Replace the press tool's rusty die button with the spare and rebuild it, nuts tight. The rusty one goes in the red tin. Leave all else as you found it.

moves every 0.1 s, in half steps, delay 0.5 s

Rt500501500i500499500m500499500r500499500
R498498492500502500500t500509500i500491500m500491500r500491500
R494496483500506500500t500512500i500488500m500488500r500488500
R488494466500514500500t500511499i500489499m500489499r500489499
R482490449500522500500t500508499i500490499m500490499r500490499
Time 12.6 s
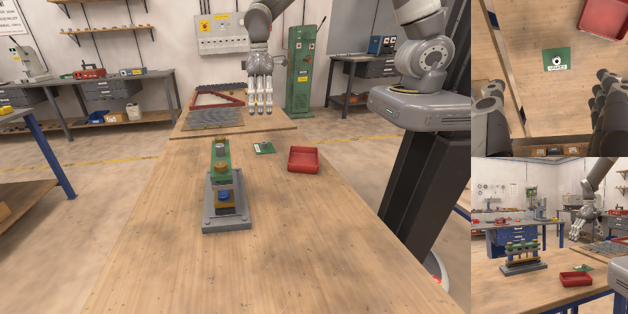C529 R522554458500600500492500400152t500408676i530590678m500590678r470590678e606435449

R478488435500526500500t500507500i500489500m500489500r500489500
R477486429500528500500t500506500i500488500m500488500r500488500
R476486425500528500500t500507500i500488500m500488500r500488500
R475484423500530500500t500507500i500488500m500488500r500488500
R475486423500530500500t500508499i500488500m500488500r500488500
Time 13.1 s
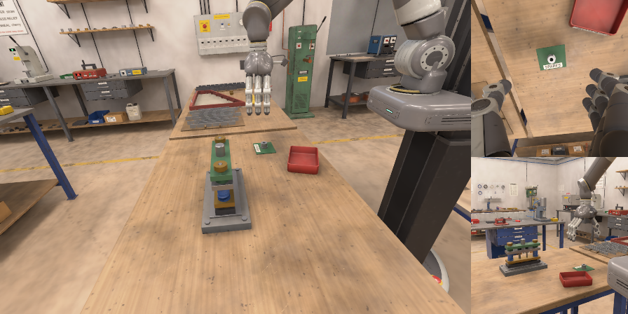C529 R519553451500600500482500402131t500421676i530575678m500575678r470575678e605435446

R476486425498530501500t500509499i500488500m500488500r500488500
R476486425498530501500t500510499i500488500m500488500r500488500
R475484423500530500500t500510500i500488500m500488500r500488500
R475484423500530500500t500511500i500488500m500488500r500488500
R475486423498530501500t500511500i500488500m500488500r500488500
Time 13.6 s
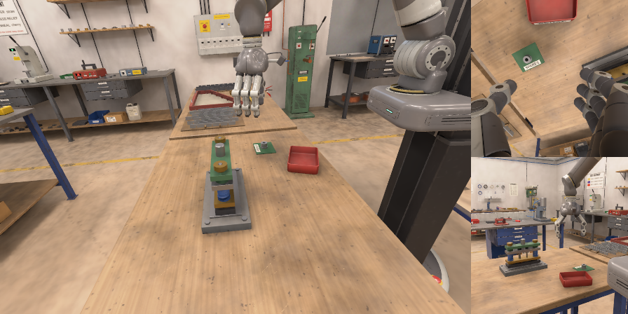C529 R513549430500600501455501411103t500431676i530557678m500557678r470557678e601437438

R473486424498528501500t500511500i500495500m500495500r500495500
R476488425500528500500t500512500i500495500m500495500r500495500
R476488425500530500500t500512500i500496500m500496500r500496500
R475488423499530503500t500512500
R475490423499530503500t500501500i500499500m500499500r500499500
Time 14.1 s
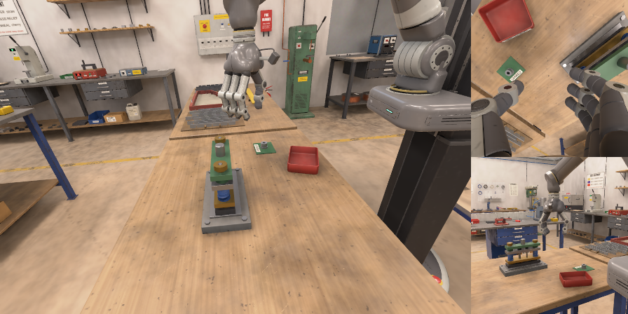C529 R506545408500600500430500428071t500445676i530539678m500539678r470539678e596441429

R475492423500530500500t500508499i500494499m500494499r500494499
R473494424500530500500t500504500i500499500m500499500r500499500
R474496426498530501500t500505500
R476498425498530501500t500504500i500499500m500499500r500499500
R476502427498528501500t500502500i500502500m500502500r500502500
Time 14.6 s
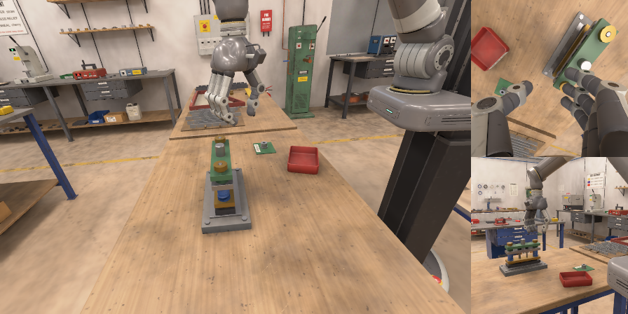C529 R499541387500600500412500452051t500459676i530533678m500533678r470533678e590448419

R478510431500526500500
R479516437501524502500
R485520454499518503500
R491522476498510501500
R496516491498504501500
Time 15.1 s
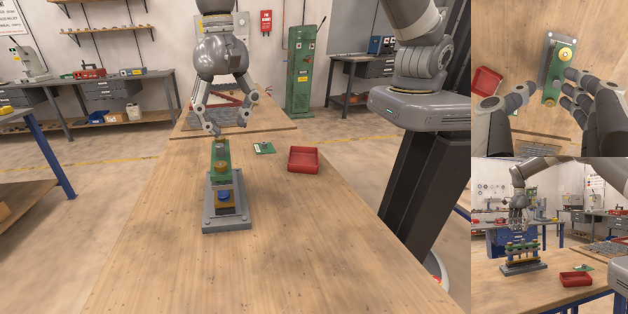C529 R493540365501600500402501479043t500465676i530531678m500531678r470531678e582461406

hold
hold
R500498500500500500500
hold
hold
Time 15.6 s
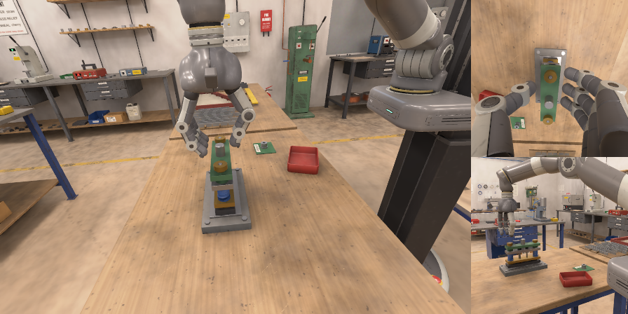C529 R489545355500600500400500494045t500465676i530533678m500533678r470533678e577471399

R501508502
R501520502
R501536502
R501550502
R502548504500498500500
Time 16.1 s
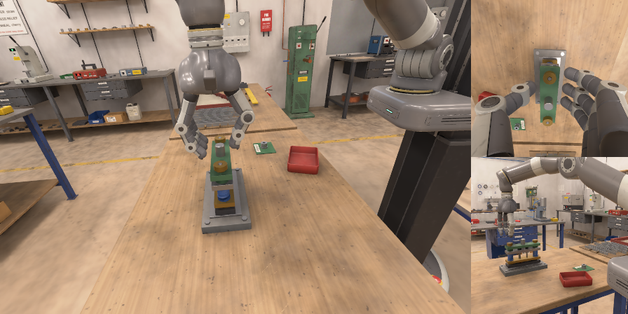C529 R489545354500600500400500494045t500465676i530533678m500533678r470533678e577471399

R500534504
R501518502
hold
R500500500
hold
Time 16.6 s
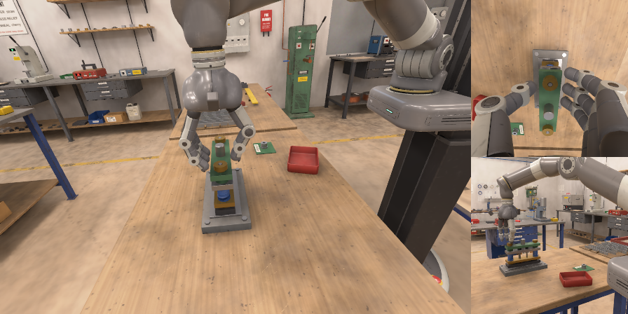C529 R490556355500600500400500493045t500465676i530533678m500533678r470533678e576472399

Ri500499500m500499500r500499500
Rt500509500i500491500m500491500r500491500
Rt500511500i500488500m500488500r500488500
Rt500511500i500488500m500488500r500488500
Rt500508500i500494500m500499500r500494500
Rt500506498i500499499m500496498r500499499
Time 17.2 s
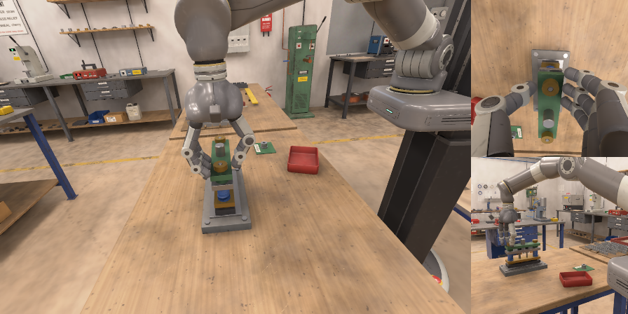C529 R490558355500600500400500493045t500465676i530533678m500533678r470533678e576472399

Rt500517493i500495497m500489496r500495497
Rt500526487i500489495m500482494r500489495
Rm500482494
R498498501500472500500t500526488i500490497m500478493r500490497
R496498502500428500500m500477493
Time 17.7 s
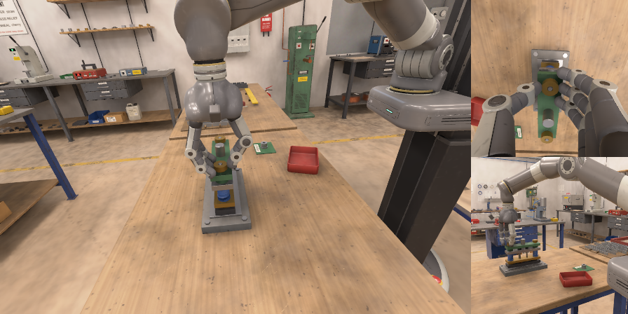C529 R490558355500600500400500493029t500475676i530521678m500527679r470521678e576472399

R495498503500404500500m500476493
R495498503500400500500t500525489
R494498501500422500500
R493498499500464500500
R495498498
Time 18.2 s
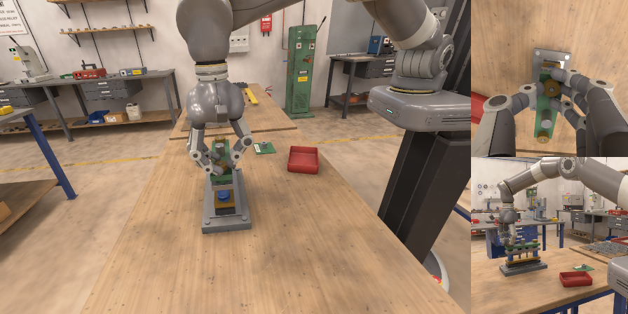C529 R490559355500600500405500468025t500479674i530508673m500527678r470508673e576472400

hold
hold
R500500500
hold
R497500499t500525488i500499500m500473491r500499500
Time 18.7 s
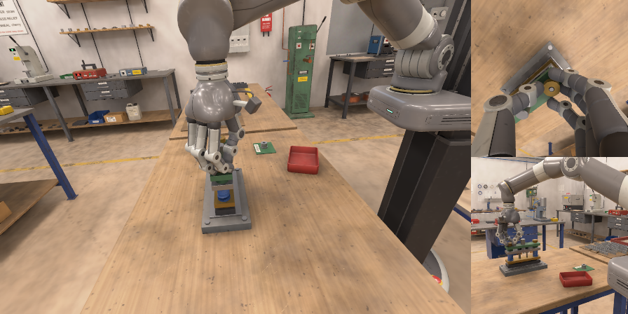C529 R490558356500600500435500424026t500479674i530507672m500527679r470507672e575472403

hold
R500500500500500500500
hold
hold
hold
R500500500500500500500
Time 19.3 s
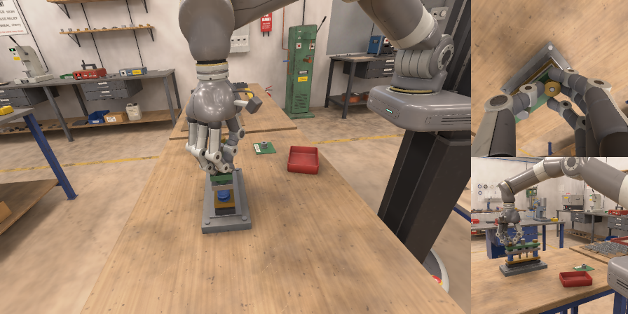C529 R490558356499600500435499424025t500480674i530506672m500528679r470506672e575471404

hold
hold
hold
Rt500520492i500499500m500478493r500499500
Rt500508497m500491498
Rt500499500i500501500m500501500r500501500
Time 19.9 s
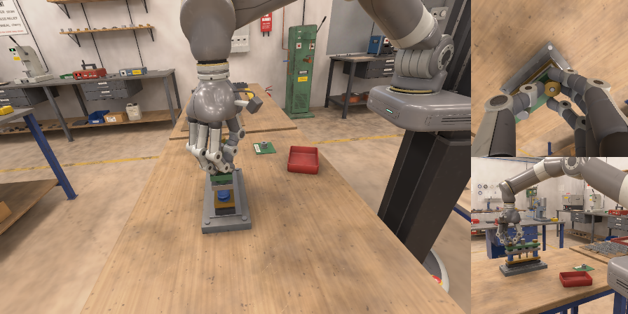C529 R490558356499600499435498424025t500480674i530506672m500528679r470506672e576470404

Rt500498500i500503500m500501500r500503500
Rt500497500i500504501m500503500r500504501
Rt500497500i500505501m500504500r500505501
Rt500493500i500514503m500504499r500514503
Rt500493501i500516504m500500499r500516504
Rt500495501i500514504m500496499r500514504
Ri500509503m500495500r500509503
R500500500500504500500t500496501i500508502m500499500r500508502
R497498499501540497500t500495501i500508501m500502500r500508501
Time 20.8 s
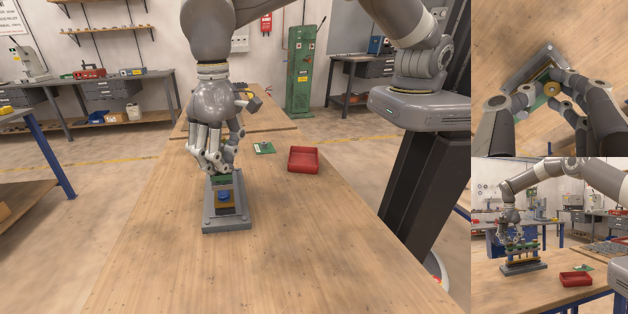C529 R490558356499600499435499424034t500476675i530510673m500533679r470510673e575470404

R496498495501580497500t500495500m500503500
R497500495500598500500
R496500500500598500500
R473496517500564500500
R446500535500522500500
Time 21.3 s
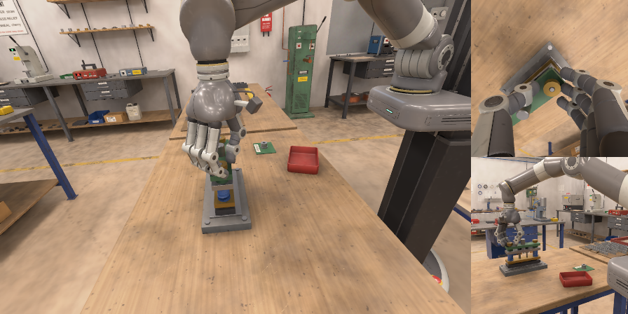C529 R490558356499600500431499428039t500469676i530528678m500531678r470528678e575471403

R439502529499504503500
R443500510498498505500
R459500475494498510500t500508499
R475502452493500514500t500508499
R500500440
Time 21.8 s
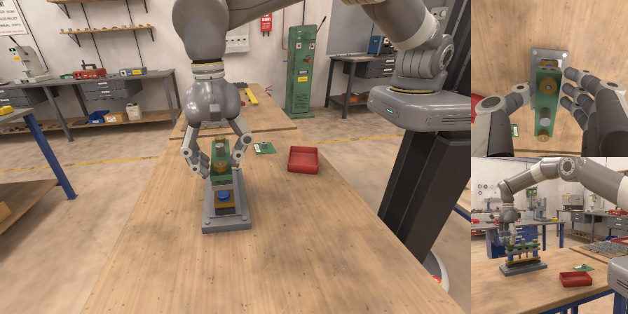C529 R486558358500600500400500493047t500463676i530533678m500533678r470533678e572478400

R522502443t500501500
R537504465502500495500t500498501
R544500490505500487500t500495501
R538500520504500489500t500493502
R528502544502498495500t500492502
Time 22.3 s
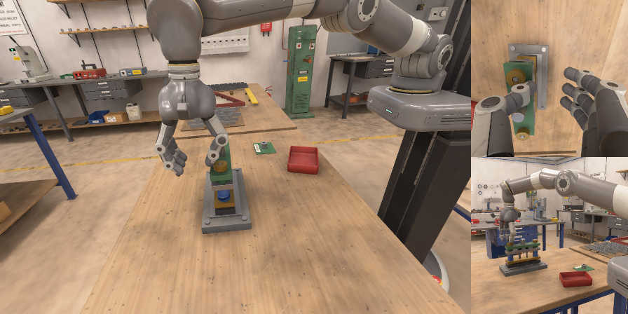C529 R474558355493600497400493493042t500468675i530533678m500533678r470533678e568488399

R506500564t500491502
R477500573t500495501
R453500546501498502500
R450502511500498504500t500507499
R464502475497498508500t500508499
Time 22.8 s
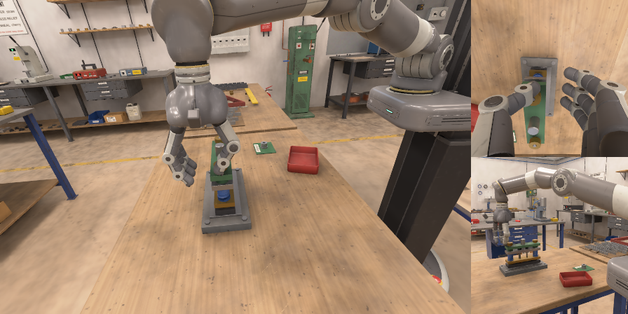C529 R484558349499600499400499494040t500470675i530533678m500533678r470533678e572481397

R478500453493498512500t500509498
R502500439
R524502440t500502499
R538502460502500495500
R546502489506500488500t500495501
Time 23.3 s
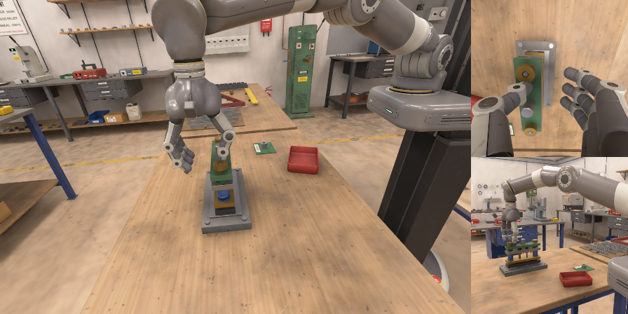C529 R476558360498600499400498494051t500459677i530533678m500533678r470533678e568487401

R537502522506500490500t500494502
R526500545t500492502
R503498563t500492502
R476498571502498499500t500496501
R455502546500498500500
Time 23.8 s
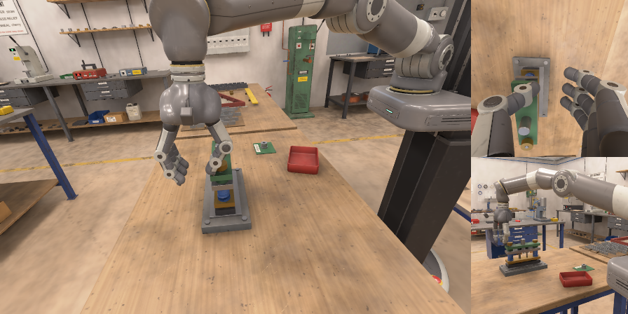C529 R480558348496600498400496493039t500471674i530533678m500533678r470533678e570487396

R450504511499498503500t500508499
R464502475496498511500t500509499
R478500453493498514500t500509498
R502498439t500506499
R522502439
